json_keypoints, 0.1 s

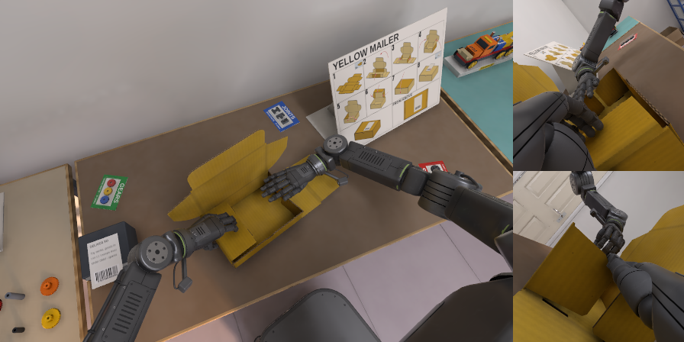R 469 -125 16, 0 63 -78, 9 77 63, 21, tips 38 90 62, 22 118 85, 3 129 85, -15 122 82, -34 103 71. L 455 80 82, -3 -28 -96, -7 96 -28, 51, tips 13 -8 104, 18 -72 105, 4 -72 105, -11 -71 102, -22 -71 93. Base. Camera 245 107 793, 39 -25 -89, -58 -81 -3
{"right": {"points": [468.8, -199.9, 109.3, 467.2, -140.5, 3.0, 471.0, -108.6, 28.8], "thumb": [38.0, 89.7, 62.2], "index": [21.8, 117.8, 84.8], "middle": [3.2, 129.1, 85.3], "ring": [-14.7, 121.9, 81.8], "little": [-33.7, 103.3, 71.4]}, "left": {"points": [458.5, 114.0, 196.8, 452.3, 114.3, 71.8, 457.1, 46.1, 91.6], "thumb": [13.0, -8.3, 104.1], "index": [17.6, -72.1, 105.4], "middle": [3.8, -72.1, 104.9], "ring": [-10.5, -71.5, 102.4], "little": [-22.3, -71.1, 92.8]}, "base": [0.0, 0.0, 0.000]}

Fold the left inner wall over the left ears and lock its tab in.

{"right": {"points": [468.7, -198.7, 100.0, 464.6, -142.6, -8.5, 469.5, -106.1, 20.3], "thumb": [48.0, 83.7, 66.2], "index": [22.0, 120.0, 81.8], "ring": [-14.6, 121.9, 81.8], "little": [-35.7, 96.3, 77.4]}, "left": {"points": [460.9, 95.8, 189.2, 454.7, 99.0, 67.4, 457.7, 56.1, 73.9], "thumb": [14.0, -33.3, 100.1], "index": [17.6, -59.1, 104.4], "middle": [3.8, -64.1, 103.9], "ring": [-10.5, -68.5, 102.4], "little": [-22.9, -70.3, 91.2]}, "base": [0.1, -0.1, 0.000]}
